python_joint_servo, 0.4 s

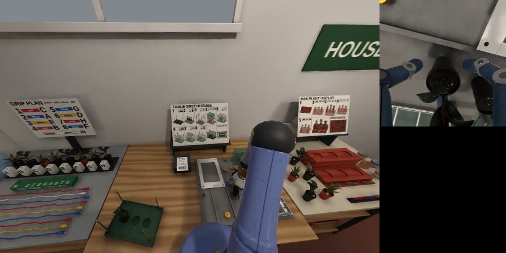R joints 24 32 -5 124 6 24 -17, 391 -175 59, 0 0 -100, 96 -28 0, 68, tips 0 -42 147, 36 21 146, -36 21 147. Torso joints 584. Base. Camera 27 143 804, 81 -8 -58, -9 -100 0
arm.servo_j([0.412, 0.555, -0.082, 2.168, 0.099, 0.418, -0.292])
arm.gripper.move(0.068)
arm.move_thumb(0.000, -0.042, 0.147)
arm.move_index(0.036, 0.021, 0.146)
arm.move_middle(-0.036, 0.021, 0.147)
torso.move(0.584)
base.move(0.000, 0.000, 0.000)

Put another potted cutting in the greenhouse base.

arm.servo_j([0.412, 0.554, -0.082, 2.169, 0.099, 0.417, -0.292])
arm.gripper.move(0.056)
arm.move_thumb(0.000, -0.035, 0.147)
arm.move_index(0.031, 0.018, 0.147)
arm.move_middle(-0.030, 0.017, 0.147)
